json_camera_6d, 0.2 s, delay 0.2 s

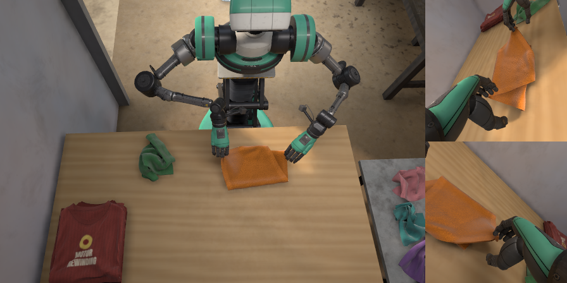R 48 27 1372, -1 41 91, 12 91 -40, 43, tips 15 17 124, 21 76 125, 4 75 125, -13 76 122, -28 77 109. L 363 40 1368, 0 40 92, 76 -59 26, 62, tips 15 -8 125, 21 -85 126, 4 -85 125, -13 -85 122, -28 -88 109. Base. Camera 2176, 0 -40 -92
{"right": {"position": [0.048, 0.027, 1.372], "rotation": [0.993, -0.106, 0.054, 0.119, 0.908, -0.402], "gripper": 0.043, "thumb": [0.015, 0.017, 0.124], "index": [0.021, 0.076, 0.125], "middle": [0.004, 0.075, 0.125], "ring": [-0.013, 0.076, 0.122], "little": [-0.028, 0.077, 0.109]}, "left": {"position": [0.363, 0.040, 1.368], "rotation": [-0.648, -0.698, 0.305, 0.762, -0.593, 0.262], "gripper": 0.062, "thumb": [0.015, -0.008, 0.125], "index": [0.021, -0.085, 0.126], "middle": [0.004, -0.085, 0.125], "ring": [-0.013, -0.085, 0.122], "little": [-0.028, -0.088, 0.109]}, "base": [0.000, 0.000, 0.000]}

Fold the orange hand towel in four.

{"right": {"position": [0.049, 0.036, 1.367], "rotation": [0.993, -0.106, 0.054, 0.119, 0.908, -0.403], "gripper": 0.021, "thumb": [0.015, 0.031, 0.125], "index": [0.021, 0.065, 0.126], "middle": [0.004, 0.062, 0.125], "ring": [-0.013, 0.063, 0.122], "little": [-0.028, 0.069, 0.109]}, "left": {"position": [0.363, 0.040, 1.368], "rotation": [-0.648, -0.698, 0.305, 0.761, -0.593, 0.262], "gripper": 0.062, "thumb": [0.015, -0.008, 0.124], "index": [0.021, -0.085, 0.126], "middle": [0.004, -0.084, 0.125], "ring": [-0.013, -0.086, 0.122], "little": [-0.028, -0.088, 0.109]}, "base": [0.000, 0.000, 0.000]}
